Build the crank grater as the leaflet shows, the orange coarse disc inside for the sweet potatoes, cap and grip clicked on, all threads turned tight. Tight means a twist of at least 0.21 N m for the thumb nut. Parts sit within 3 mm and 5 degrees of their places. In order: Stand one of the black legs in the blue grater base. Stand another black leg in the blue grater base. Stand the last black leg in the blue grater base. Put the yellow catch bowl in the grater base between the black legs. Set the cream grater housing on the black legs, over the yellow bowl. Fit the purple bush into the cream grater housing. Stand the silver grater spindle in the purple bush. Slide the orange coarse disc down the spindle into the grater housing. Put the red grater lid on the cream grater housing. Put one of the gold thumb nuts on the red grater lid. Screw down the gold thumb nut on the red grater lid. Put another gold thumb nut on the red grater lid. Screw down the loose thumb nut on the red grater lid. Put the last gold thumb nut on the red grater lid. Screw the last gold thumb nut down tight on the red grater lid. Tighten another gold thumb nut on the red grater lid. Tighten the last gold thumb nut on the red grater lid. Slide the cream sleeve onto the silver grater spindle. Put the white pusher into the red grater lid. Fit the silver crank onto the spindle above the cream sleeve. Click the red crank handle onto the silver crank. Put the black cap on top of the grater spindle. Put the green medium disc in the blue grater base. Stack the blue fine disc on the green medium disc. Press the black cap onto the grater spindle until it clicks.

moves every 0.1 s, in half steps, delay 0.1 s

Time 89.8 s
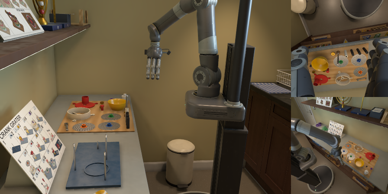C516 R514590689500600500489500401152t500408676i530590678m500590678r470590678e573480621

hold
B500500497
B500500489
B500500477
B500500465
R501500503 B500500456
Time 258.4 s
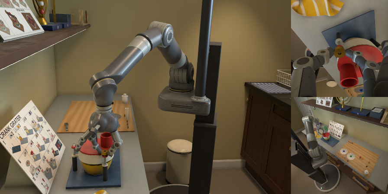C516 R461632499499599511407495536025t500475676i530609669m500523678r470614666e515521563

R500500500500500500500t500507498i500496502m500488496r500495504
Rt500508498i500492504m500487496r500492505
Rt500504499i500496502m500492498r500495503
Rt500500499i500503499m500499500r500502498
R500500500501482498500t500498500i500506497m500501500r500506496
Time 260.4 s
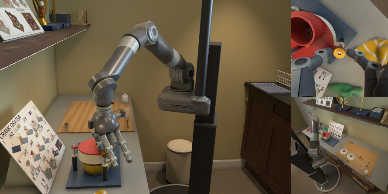C516 R460632500499599511578507438034t500470676i530625657m500528678r470625657e497522574

R500500500500400489500t500503500m500497500
R499500502500400489500t500504500m500495500
R502500501502404488500m500495500e476514513
R501500498501436492500i500499501m500496499
Rt500508498i500495504m500487496r500495504
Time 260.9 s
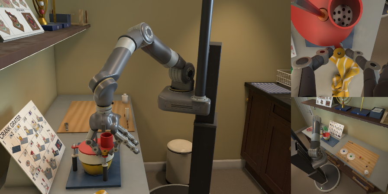C516 R460632499500599511598498519028t500473676i530625657m500524678r470625657e491524578

R502500501501530504500t500515495i500493506m500477491r500493506e514494490
R500500500501576509500t500515495i500492506m500476490r500493506
R500498500500598511500i500492506m500478491r500492506
R499498502498602512500t500513496i500492506m500481493r500492506
R501500504498602512500t500512496i500492505m500483494r500492506
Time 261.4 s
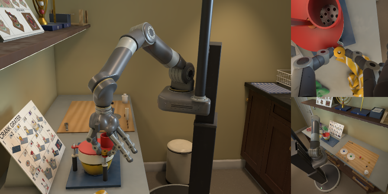C516 R460632499499599511589506455023t500475675i530614666m500521677r470614666e496523575

R501500504500602511500i500492505m500484495r500492505
R501500503500602511500t500511496i500492505m500486495r500492505
R503498503500602511500t500510497i500492505m500486496r500492505
R503498503500602511500i500492505m500487496r500492504
R501500503500600513500i500492504
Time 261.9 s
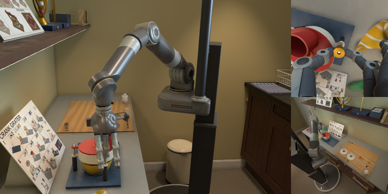C516 R460632499500599511511511401023t500475676i530601673m500521677r470602673e501521572

R501500503500600513500m500487496
R502500501500600511500m500488497r500496502e528498482
R502500501500602511500t500509497i500498501r500496502
R502500501500604513500t500508497m500489497
R502500501500604513500m500490497
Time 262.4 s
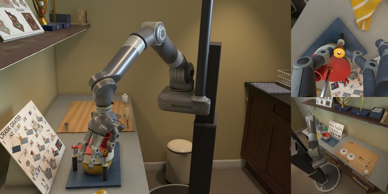C516 R460632500499599511422506437023t500475676i530595676m500522677r470595676e508520567

R502500501498606510500t500507498m500491497
R500500500498606510500t500506498
R500500500500606513500m500491497
R501500498500592511500
R501500498500550506500
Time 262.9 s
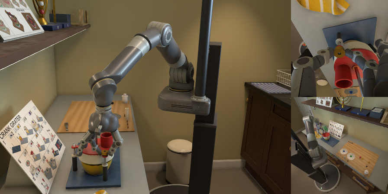C516 R460632499500599511405496530023t500476675i530595676m500522678r470595676e514521563

R500498500499514502500
hold
hold
hold
hold
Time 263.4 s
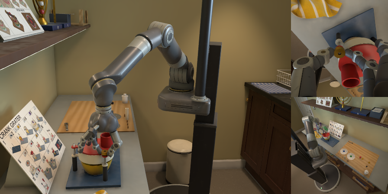C516 R460632499500599511407496536023t500476675i530595676m500522678r470595676e515521563

hold
hold
Rt500504499m500493498
R500498500500492500500t500501500m500498500
R500498500501454496500t500499500m500501500
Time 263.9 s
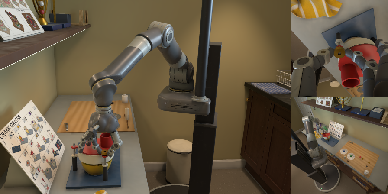C516 R460632499499599511406496533024t500475675i530595676m500523678r470595676e515521563

R499500502502414490500t500498500m500502500
R499500502500398487500t500496500m500503500
R499500502500394487500
R502500501500394487500
R502500501500396489500i500512494m500502500r500512494
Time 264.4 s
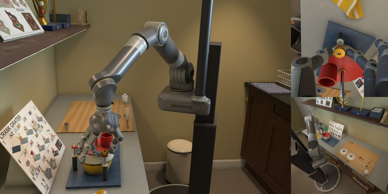C516 R461632499500599511418506444032t500471676i530595676m500526678r470595676e508520567

R499500502500398489500t500499500i500519490r500519490
R499498502502398490500i500518489r500519489
R500498500502398490500i500512491r500513491
R501500498502400488500i500506495
R500500500502400488500t500499500i500508494r500505495
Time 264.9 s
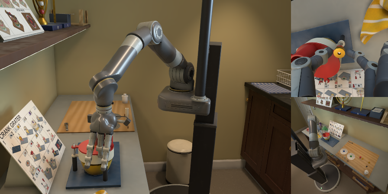C516 R461632499499599511503511401034t500470676i530613667m500528678r470617663e501521571

R499500502500400487500r500505495
R501500503500400489500r500505496
R500500500502400490500i500505496r500509492
R500500500502400490500i500505495
R500500500500400487500r500505496
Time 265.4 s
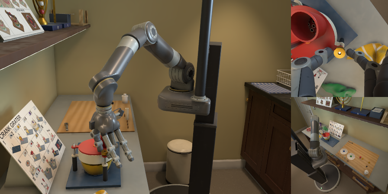C516 R461632499499599511579507440035t500470676i530620661m500528678r470621660e497522574

R499500502500400487500t500504500i500504496m500495499
R500500500502400490500
R503500499501420492500t500504500m500496500e479512511
R500500500499460496500t500501500m500497499r500499500
R499500502500510500500t500509497i500502498m500485495r500496503e508496495
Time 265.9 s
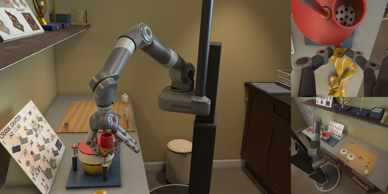C516 R461632499499599511598499520028t500473676i530620661m500524678r470625657e491524578

R500500500500562506500t500516494i500498502m500474489r500493506e525488484
R501498498500592511500t500513495i500494505m500478491r500492506
R500498500500600513500t500513495i500493505r500492506
R499498502498602512500t500515495i500493505m500477491r500492506
R499498502498602512500i500495504m500478491r500492505
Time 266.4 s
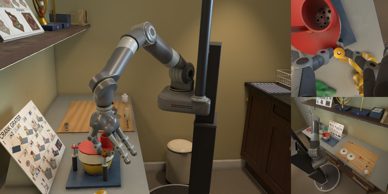C516 R461632499499599511583507445023t500475675i530612668m500521677r470613666e497522574

R499498502500602511500t500514495i500494504m500479492r500492505
R499498502500600511500i500496503r500492505
R499498502500600513500t500513495i500499501m500481493r500492505
R499498502500600513500t500513496r500492504
R499498502500600511500m500482494r500492504
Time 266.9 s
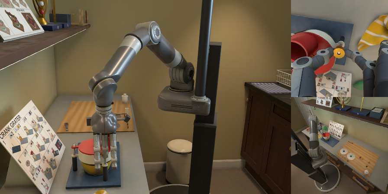C516 R460633499499599511499511401023t500475675i530607671m500521677r470601673e502521571

R501498503500600511500r500494503
R501498503500602511500t500512496m500483495r500496502
R501498503500602511500t500511496m500484495
R502498501500604511500t500510496m500485495
R502498501500606513500t500508497m500487496
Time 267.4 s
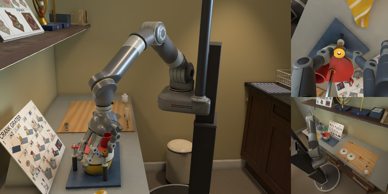C516 R460632499500599511415505447023t500475675i530608670m500521677r470595676e508520567

R502498501500606513500m500488496
R502498501500606513500
R500498500498602510500t500506498m500488496
R500498500499568508500m500489496
R500498500501526504500
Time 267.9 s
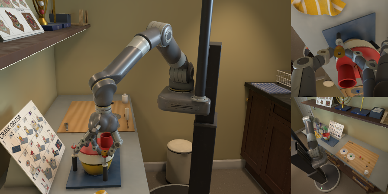C516 R460632500499599511406496534023t500475675i530608670m500522678r470595676e514521563

hold
Rt500503499m500493498
Rt500502500m500495499r500501500
Rt500501500m500498500
R500500500500496500500t500500499m500500499r500499500
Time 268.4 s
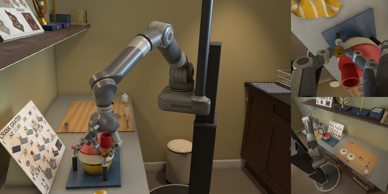C516 R460632499499599511407495536025t500474675i530608670m500523678r470596676e514521563

R500500500499462496500t500499500m500501500r500499500
R502500501502420490500t500497500m500503500e486500510
R499500502502398488500t500497500m500503500
R499500502500394487500
R499500502500394487500t500499500
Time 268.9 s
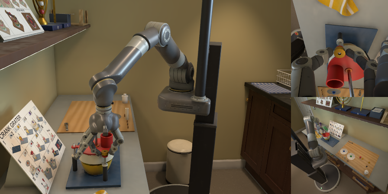C516 R460632499499599511406503465031t500472675i530608670m500526678r470595676e510520566

R499500502500396489500t500499500i500508494m500501500r500514493
R500500500500398489500i500512491m500501500r500517491
R502498501502398488500t500499501i500513490m500501500r500516490
R500498500502400488500i500509493r500516489
R500500500500400489500i500505495r500513490
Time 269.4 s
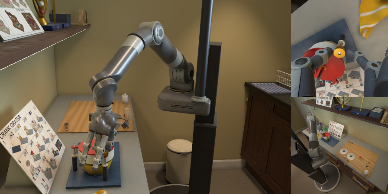C516 R461632499499599511479511403034t500470676i530621660m500527678r470615665e503521570

R499500502500400489500t500499500i500503497r500509493
R499500502502400490500i500504496r500503497
R500500500502400490500i500503497r500505496
R500500500502400488500i500503497
R500500500502400488500r500502498
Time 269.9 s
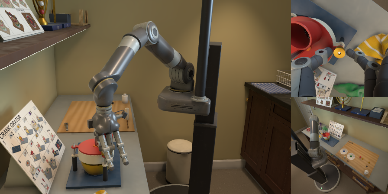C516 R460632500499599511570508429035t500470676i530619662m500528678r470624658e497522574

R500500500500400489500i500503497
R500500500500400489500t500505500i500506495m500495500
R502502501502400488500
R500502500502414490500t500502500m500499500e474514514
R500500500500452494500t500508498i500501499m500488496r500497502
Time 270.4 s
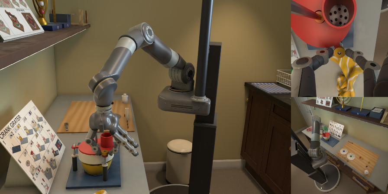C516 R461632499499599511599499515028t500473676i530624658m500524678r470624657e491525577

R499500502500498500500t500513495i500495504m500479492r500493506
R500500500500550506500t500514495i500491507m500477491r500492506e524488487
R500498500498588510500m500479493r500492506
R500498500498600512500t500512496i500492506m500481493r500492506
R500498506500602511500t500511496i500492505m500483494r500492505
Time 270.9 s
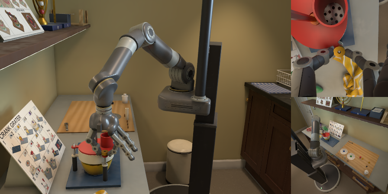C516 R460632499499599511594505466023t500475675i530615665m500521677r470614666e495523575

R502498505500604511500t500510497i500492505m500486495r500492505
R502500505500604511500t500509497i500492505m500487496r500492505
R502498505498602510500t500509497i500492505m500488496r500492505
R503498503500602511500t500508498i500492505m500489497r500492505
R503500503500602513500i500492504r500492504
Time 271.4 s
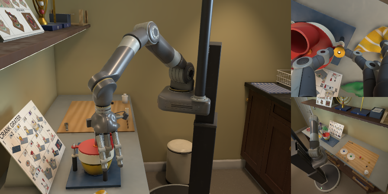C516 R460632499500599511523511403023t500475675i530602673m500522677r470601673e500521572

R501500503500600513500m500490497
R501500503500600511500t500507498m500491497
R502500501500602511500t500506498i500497501m500492497r500498501
R502500501500602511500t500505498m500493498
R502500501498604512500
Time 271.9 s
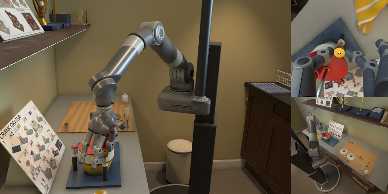C516 R460632500499599511431508428024t500475676i530595676m500522677r470595676e506520568

R502500501498606512500m500492498
R500500500500604511500t500506498m500491497
R500500500500606511500m500489496
R500500500500606513500m500490497
R500500500498576510500t500503500m500495499
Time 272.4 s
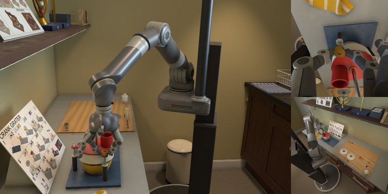C516 R460632500500599511403497522023t500476675i530594676m500522678r470595676e513521564

R500500500499532504500t500499500m500501500
R499500502501484498500t500498500m500502500
R500500500502444494500t500499500i500508496m500500501r500507496e492502504
R500500500501422492500t500501500i500530481m500498499r500530481
R500500500499418491500t500506499i500525485m500490497r500525484
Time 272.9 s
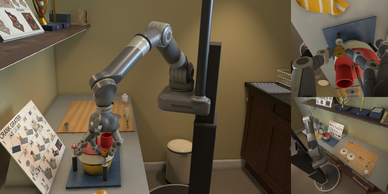C516 R461632499499599511400499500027t500474676i530606671m500525679r470605671e512521565

R499498502500440494500t500511497i500508495m500482493r500509494
R499498502501474496500t500513496i500494504m500480493r500492506
R500498500499516502500i500492506m500483494r500492506
R502498501500556506500t500509497i500492505m500486495r500492505
R502498501499578508500t500507498i500492505m500489497r500492505
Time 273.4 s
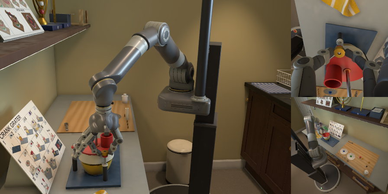C516 R460632500499599511400500493023t500476676i530611668m500522678r470610668e511520565

R500500500498584510500t500506498i500492505m500491497r500492505
R500498500499560508500t500504499i500492505m500492498r500492505
R500500500501526503500t500503499i500495503m500494498r500495503
R500500500i500499500m500495498r500499500
Rt500502499i500504497m500496498r500504497
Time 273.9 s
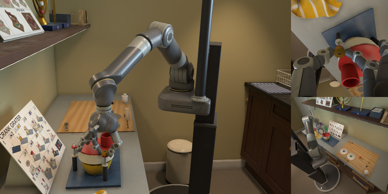C516 R460632499499599511407495536024t500475676i530601674m500523678r470600674e514521563

Ri500507496m500496499r500508495
Rt500503499i500507496m500494498
Rt500506498i500501499m500491497r500501499
Rt500507498i500495503m500489496r500494503
Ri500493504r500492504
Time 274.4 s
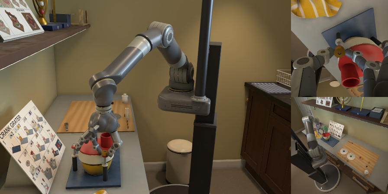C516 R460632499499599511407495536024t500475675i530606671m500523678r470605671e514521563

R500500500i500492504r500493504
Ri500494503r500494503
Ri500494503r500495503
Rt500505499i500498501m500492498r500498501
Rt500501500i500501499m500498500r500502499
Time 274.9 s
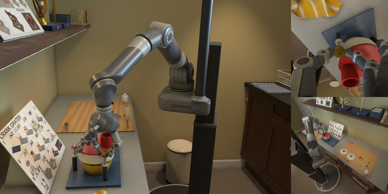C516 R460632499499599511407495536024t500476675i530597676m500523678r470596676e514521563

Rt500499500i500503498m500501500
R500500500500498500500t500498500m500502500
Rt500496500m500503500
Rt500496500m500504500
Rm500504500
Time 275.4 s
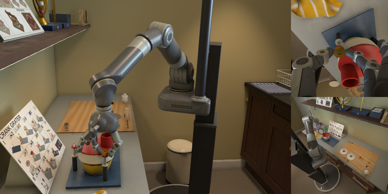C516 R460632499499599511407495535030t500472676i530599674m500525678r470598674e514521563

hold
R499496502m500503500
R499480502
R501458503i500508496m500501500r500509495
R505438508t500499500i500517490r500515491
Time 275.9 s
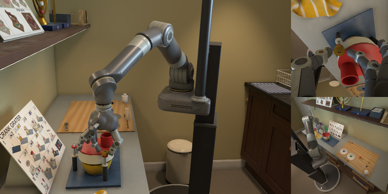C516 R460628500499599511407495535036t500470676i530601673m500529678r470600673e515519564

R512430519t500496500i500519488m500502500r500516490
R522440544498498499500i500514490r500513491
R529456572498496499500i500509493r500510493
R528474598500494500500i500505495m500501500r500508494
R522490615500494500500i500503497r500506495
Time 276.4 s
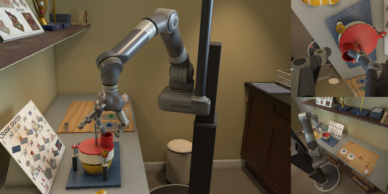C516 R466614515499600510406496532041t500467676i530622659m500531678r470621660e522502578

R509502622498496499500i500502498
R495508624498496499500
R485514622501494498500
R479518620501494498500e506476549
R476518619
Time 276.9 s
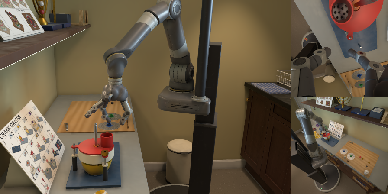C516 R465617549499600507404497527042t500466676i530624657m500531678r470624657e526490597

R474518618500496500500
R471518619500496500500
R472520618500496500500
R470520617500496500500
R470520617500496500500
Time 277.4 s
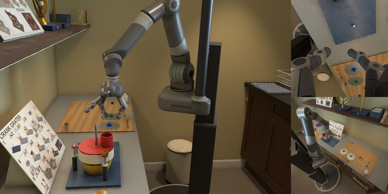C516 R457622582498600506403497524042t500466676i530624657m500531678r470624657e524486610

R470520617500496500500
R470518617500494500500
R469518619
R469520619500496500500
R469520619500496500500
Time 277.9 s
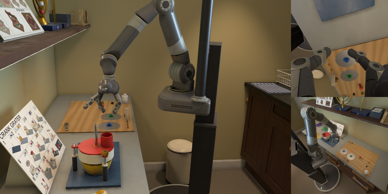C516 R449628615499600505402498519042t500466676i530624657m500531678r470624657e517487618

R470520617500496500500
R470520617500496500500
R470520617500496500500
R470518617497494501500
R471520619e453522540
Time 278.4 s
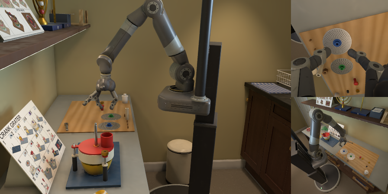C516 R440634648499600503401499514042t500466676i530624657m500531678r470624657e505491629

R471520619500496500500e453526542
R470520617500494500500e456528552
R472520618
R474520618499496502500
R472520618500496500500
